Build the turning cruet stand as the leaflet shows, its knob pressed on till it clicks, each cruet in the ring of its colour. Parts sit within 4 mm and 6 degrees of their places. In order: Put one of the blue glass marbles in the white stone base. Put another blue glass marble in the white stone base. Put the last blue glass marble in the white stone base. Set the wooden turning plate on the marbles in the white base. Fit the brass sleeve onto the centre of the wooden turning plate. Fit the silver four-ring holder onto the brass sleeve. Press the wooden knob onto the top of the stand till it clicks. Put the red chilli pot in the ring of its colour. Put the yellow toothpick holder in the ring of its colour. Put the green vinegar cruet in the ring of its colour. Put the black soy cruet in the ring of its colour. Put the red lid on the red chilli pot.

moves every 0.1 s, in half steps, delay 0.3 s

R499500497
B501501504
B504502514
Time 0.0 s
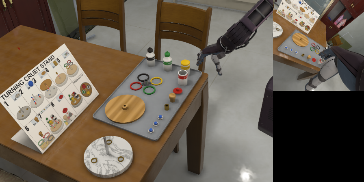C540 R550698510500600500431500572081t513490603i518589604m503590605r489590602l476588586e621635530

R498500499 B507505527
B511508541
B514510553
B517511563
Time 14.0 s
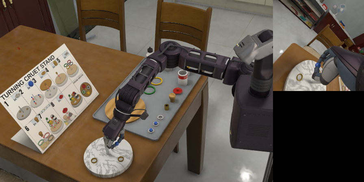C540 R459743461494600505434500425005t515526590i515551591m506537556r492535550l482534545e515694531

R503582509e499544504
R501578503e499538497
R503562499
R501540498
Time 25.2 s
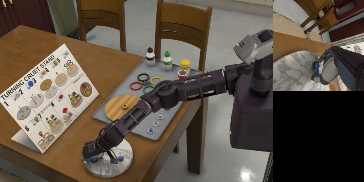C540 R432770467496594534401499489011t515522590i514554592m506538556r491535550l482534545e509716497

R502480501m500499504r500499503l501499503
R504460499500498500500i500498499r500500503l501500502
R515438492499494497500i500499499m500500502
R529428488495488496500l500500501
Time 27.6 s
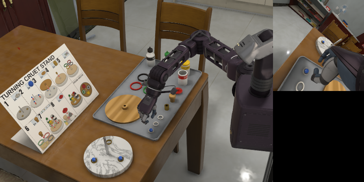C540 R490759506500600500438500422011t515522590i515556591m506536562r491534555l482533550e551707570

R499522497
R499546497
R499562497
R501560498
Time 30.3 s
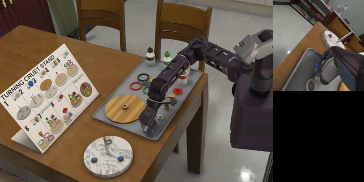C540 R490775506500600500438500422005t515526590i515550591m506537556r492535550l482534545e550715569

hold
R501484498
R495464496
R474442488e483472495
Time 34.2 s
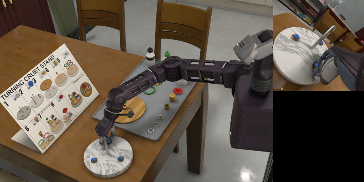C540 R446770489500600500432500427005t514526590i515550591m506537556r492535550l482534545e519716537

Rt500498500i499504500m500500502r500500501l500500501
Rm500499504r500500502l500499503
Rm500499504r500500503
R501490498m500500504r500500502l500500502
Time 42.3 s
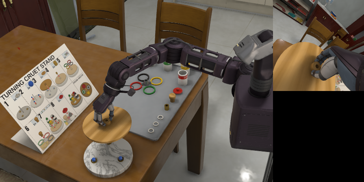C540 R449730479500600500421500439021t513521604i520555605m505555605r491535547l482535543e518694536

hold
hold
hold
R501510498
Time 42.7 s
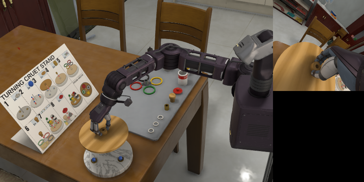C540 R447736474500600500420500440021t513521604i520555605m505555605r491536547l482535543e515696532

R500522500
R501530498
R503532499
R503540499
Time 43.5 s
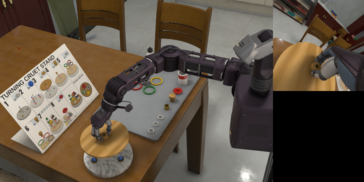C540 R446743473500600500420500439021t513521604i520555605m505555605r491536547l482535543e515700532

R503550499
R503538499
R501524498
Re499500497
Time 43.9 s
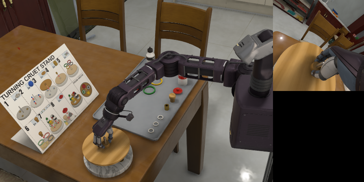C540 R446755474500600500420500440021t513521604i520555605m505555605r491536547l482535543e515707532

R501502496
hold
hold
hold
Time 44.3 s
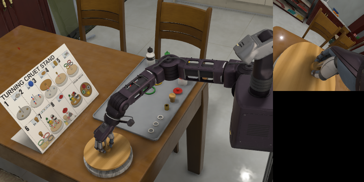C540 R446761474500600500420500440021t513521604i520555605m505555605r491536547l482535543e515710531

R503498499
R503500499t500507499i499496499m500497499
Rt499500500i500499500m500499500
Rt500498500i500502500m500502500
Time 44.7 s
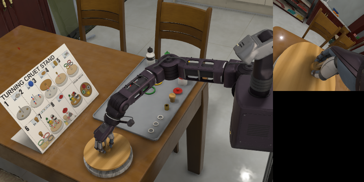C540 R446761473500600500420500440021t513521604i520555605m505555605r491536547l482535543e515710531

Rt500496500i500504500m500504500
Rt501494500i500508500m500509500r500500501l500500501
Rr500498505l501498503
Rt500498500i500504500m500504500r500499504l500498504
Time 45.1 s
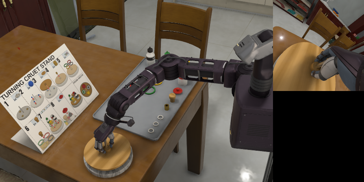C540 R446761473500600500420500440024t512520605i520556606m505556606r491536547l482535543e515710531

Rr500498503
R501488498r500500504l501499502
R501468498r500500504l501499502
R501438498l501499502
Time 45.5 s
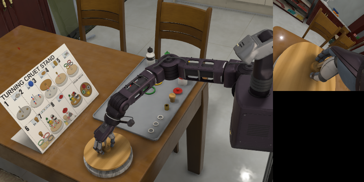C540 R446761474500600500420500440037t513514605i520564606m505564606r491534551l482533545e515710531

R503412499
R509402505502502501500t500501500i500499500r500500501l500500501
R519408514e512446521
R536432532500502500500e526454544
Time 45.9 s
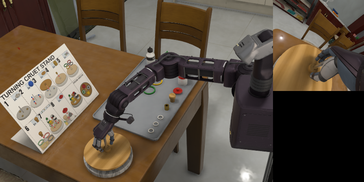C540 R446756474500600500420500440037t513515605i520564606m505564605r492534555l482532548e515707532

R558458556l500501501
R573484573501502498500
R580502580501504498500
R580516578
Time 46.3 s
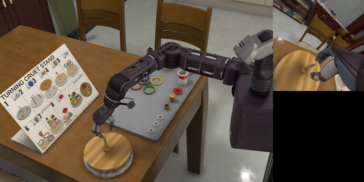C540 R450738477499600500420500441035t513515605i520563606m505564605r492534555l482532549e518697536

R580524578500504500500
R579530577
R579534577501502498500e586516567
R579534577501502498500e592512560
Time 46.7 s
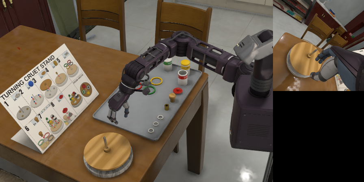C540 R465738492499600500418500442035t513515605i520563606m505564605r492534556l482533550e530696554

R579534577501504498500
R579534577
R579534577501502498500
R577538576501502498500
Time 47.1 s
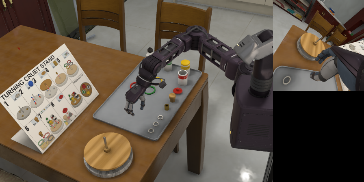C540 R480744508499600500417499444035t513515605i520563606m505564605r492534556l482533550e548700568

R575540574501504498500
R572546571
R569554568502504501500
R553558552
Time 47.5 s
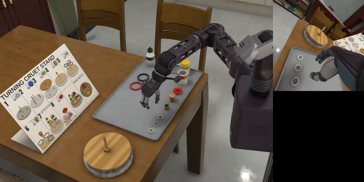C540 R496751524500600500416500446035t513515605i520563606m505564605r492534556l482533550e569704576

R532558531
R514554515501500498500
R503540505
R500524500
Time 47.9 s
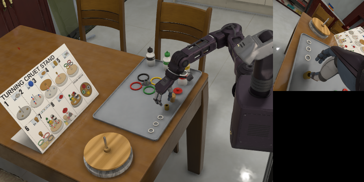C540 R509761537499600500415499448035t513515605i520563606m505564605r492534556l482533550e587707578

R499510497
hold
hold
hold
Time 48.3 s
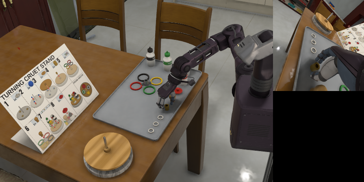C540 R511770539500600500415500448035t513515605i520563606m505564605r492534556l482533550e588708578

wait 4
R497502497
R495504496t500505500i500494500m500495500
hold
Rt500505500i500494500m500495500
Rt500505500i500494500m500494500
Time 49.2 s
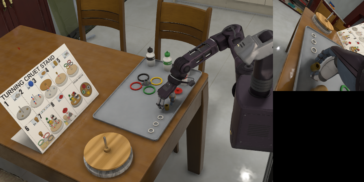C540 R511770539500600501415500448035t513515605i520563606m505564605r492534556l482533550e588708578

Rt500505500i500494500m500495500
Rt500505500i500494500m500494500
Rt500500499m500494500
Ri500499499m500494499
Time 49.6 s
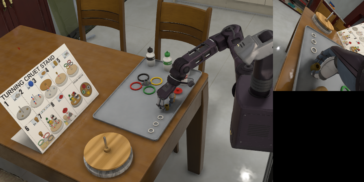C540 R510771539500600500415500448022t513521605i520556606m505557606r492534556l482533550e587708578

Rm500496499
Rt500508499i499496499m500499499
Rt501513498i499493499m500498499r500500497l500500498
Rt500509499i499495499m500499499l501500498
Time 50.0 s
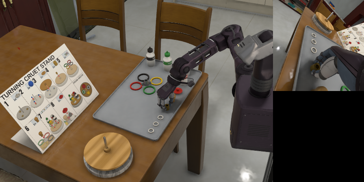C540 R510771539500600501415500448017t513521604i520551606m505550606r492534556l482533550e587708578

R499496497t501508498m500497498l501500498
R499484497t501509498i499494498r500500498l501500498
R494466492t502510497r500500498
R478446476r500500498l500500498
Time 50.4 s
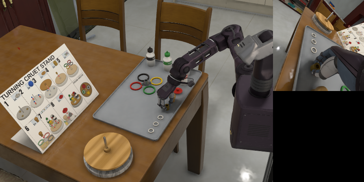C540 R510771539500600501415500448015t512523605i520551606m505551605r492534553l482533549e587708578

R459436456i499493498r500500498l500500498e449484501
R441436440t501510498m500496499r500500498
R434440431t501512498r500500498l500501498
R431446426t501513496i498492497m500495498r500501498
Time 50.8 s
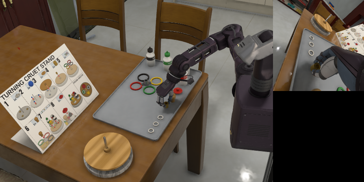C540 R508765538500600501415500448015t513524604i520551606m505551605r492534551l483533546e586708578

R430450423t502513496
R430454423r500501499l500501499
R428456423
R428458423e406474454
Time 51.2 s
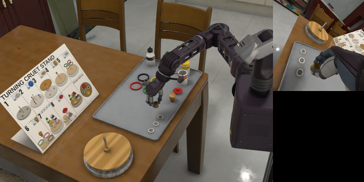C540 R496753525500600501415500448014t512524605i521551606m505551605r492534549l482534544e569704576

R426458422e408472446
R428460423r500501499e415474442
R428460423e418476434
R428462423e425476430
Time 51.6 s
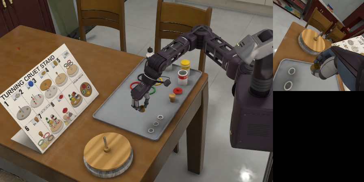C540 R481744510500600501415501448014t513524604i520551606m505550605r492535548l482535543e549700569

R428464423
R425466420
R426474420
R432488424499500502500
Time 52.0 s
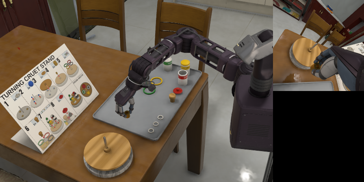C540 R467737495501600501415501448014t513524604i520551606m505550605r492536547l482535543e532695556

R439506433
R459524456
R478532476
R494524494
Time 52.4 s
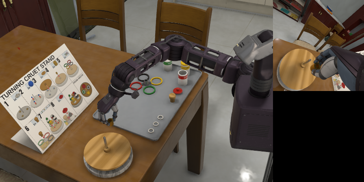C540 R452731480501600500415501448014t513524604i520551606m505550605r492536547l482535543e519693538

hold
hold
hold
hold
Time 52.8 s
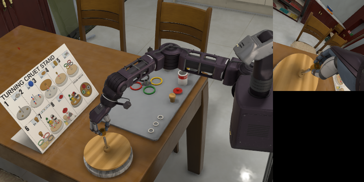C540 R446736474500600500415500448014t513524604i520551606m505550605r492536547l482535543e515696531

hold
Ri498491497m500496499
R505498497
hold
R503498499
hold
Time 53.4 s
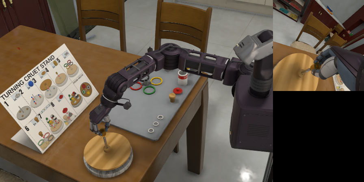C540 R446737474500600500415500448014t513524604i520551606m505551605r492536547l482535543e515696531

hold
R501514496
R502526494e500506500
R504532495
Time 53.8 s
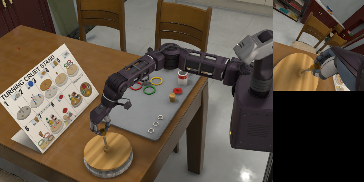C540 R446737474500600500415500448014t513524604i520551606m505551606r492536547l482535543e515696531

R503530497
R503540497
R501552498
R501556498
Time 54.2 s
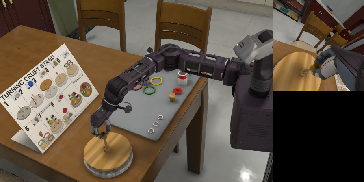C540 R446742473500600500415500448014t513524604i520551606m505551606r492536547l482535543e515697531

R503552499
R503540497
R503526497
R501512498
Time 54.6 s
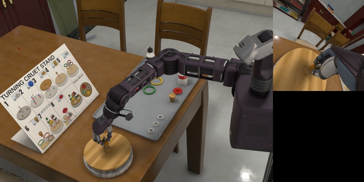C540 R446752473500600500415500448014t513524604i520551606m505551606r492536547l482535543e515703531

hold
hold
hold
hold
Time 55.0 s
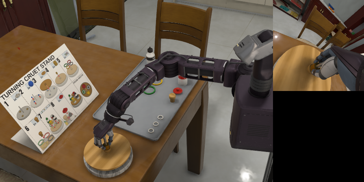C540 R446756473500600500415500448014t513524604i520551606m505551606r492536547l482535543e515706531

hold
Rt501508498i499494498m500497499
Rt500502500i500498500m500499500
Rt500499500i500502500m500502500
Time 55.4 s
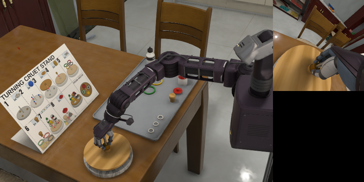C540 R446756473500600500415500448014t513524604i520551606m505551606r492536547l482535543e515706531

Rt500497500i500504500m500504500
Rt500494500i500509500m500509500r500500501l500500501
Rt500492500i499510500m500510500r500500503
Rt500496500i499507500r500499503l500498504
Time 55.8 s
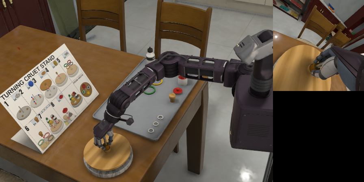C540 R446756473500600500415500448017t512522605i521552606m505552606r492536547l482535543e515706531

Rt500499500i500502500m500503500r500498505l500499503
Rt500501500r500499504l501498503
R503500499r500499504l501499502
R503494499r500500502l501499502
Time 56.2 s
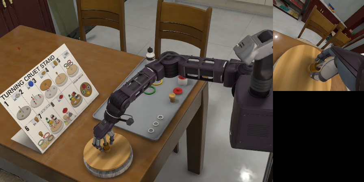C540 R446756473500600500415500448034t512516605i520562606m505562606r492535550l482534546e515706531

R501476498r500500502
R501452498t500498500i499502500m500502500l500500501
R502426501e503454503
R507414511t500499500
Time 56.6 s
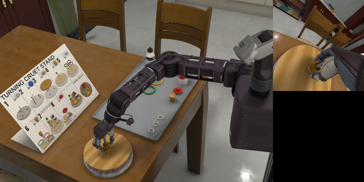C540 R446756473500600500415500448033t512517605i520561606m505562606r492534554l482532549e515706531

R516422536500498500500l500501501
R524442564
R533468588501496498500
R538490600501494498500
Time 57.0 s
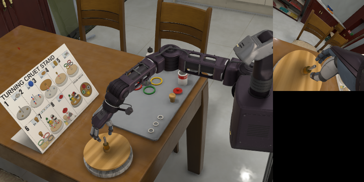C540 R447742475500600500415500448036t512515605i519563606m505564606r492534555l482532549e516699532

R540506605e558512581
R540516605500496500500e562512576
R541520603500496500500
R540524605501494498500
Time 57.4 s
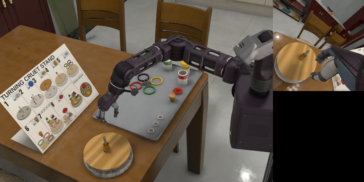C540 R453736493500600500416500445036t512515605i519563606m505564606r492534555l482533550e523697545

R539524604
R539524604500496500500
R539522602500496500500
R541522603500494500500e560514538
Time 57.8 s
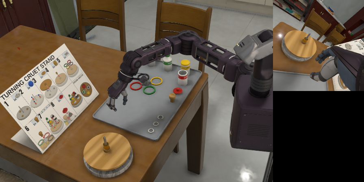C540 R461740514500600500418500442036t512515605i519563606m505564606r492534555l482533550e536700559

R541522603e555510532
R539524602501496498500e550508526
R539524602503496499500
R539522604502496501500
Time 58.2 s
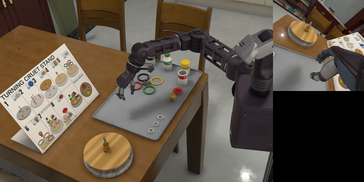C540 R469745535500600499420500440036t512515605i519563606m505564606r492534555l482533550e548704568

R539524604500496500500
R539526604500496500500
R538528600500494500500
R538532600
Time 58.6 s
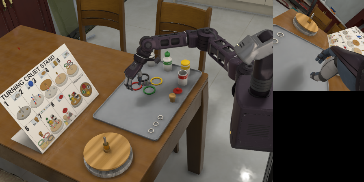C540 R477750557500600500422500438036t512515605i519563606m505564606r492534555l482533550e558707573

R536542593503496499500
R531550581503496499500
R521556553
R511552524e487518494
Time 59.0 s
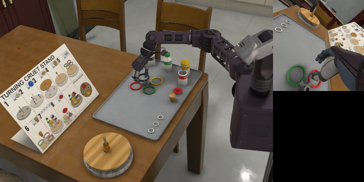C540 R484756577500600499424499436036t512515605i519563606m505564606r492534555l482533550e563710574

R505542506502498501500e491514495
R503528499e492508498
R499514497
hold
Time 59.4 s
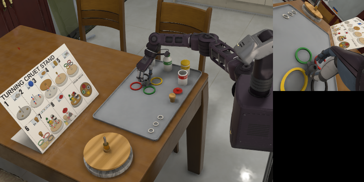C540 R488767587501600500425500434036t512515605i519563606m505564606r492534555l482533550e561714573

hold
hold
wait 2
R499498497t500506500i500493500m500494500
hold
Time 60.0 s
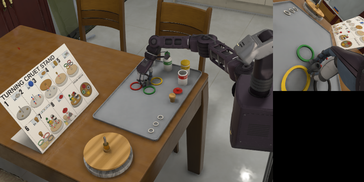C540 R488770587500600500425500434036t512515605i519563606m505564606r492534555l482533550e560715573

Rt500506500i500493500m500494500
Rt500505500i500493500m500494500
Rt500505500i500493500m500494500
Rt500505499i500496499m500494499
Rt500501500i500499499m500494499
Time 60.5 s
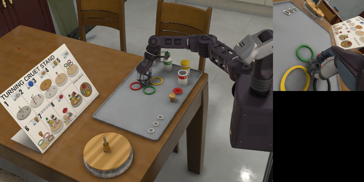C540 R487770587500600500425500434022t513521605i519556606m505557606r492534555l482533550e559715573

Rt500504499i500495499m500498499
Rt501509497i499493498m500497498r500500498l500500499
Rt501511497m500497498l500500498
R501496496m500496498r500500497
R500480494l501500498
R497462489500502500500r500500498l501500498
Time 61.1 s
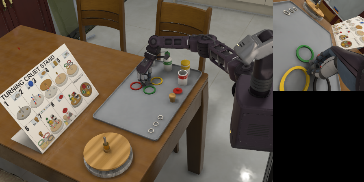C540 R487770587500600500425500434015t513524604i520551606m506552605r492534554l482533550e559715573

R488444465500508500500r500500498
R480436437500514500500r500500498l500500498
R471436413500518500500t501511497i499494498m499495498r500500498l500500498
R468442402500520500500t501513496i499493498r499500498
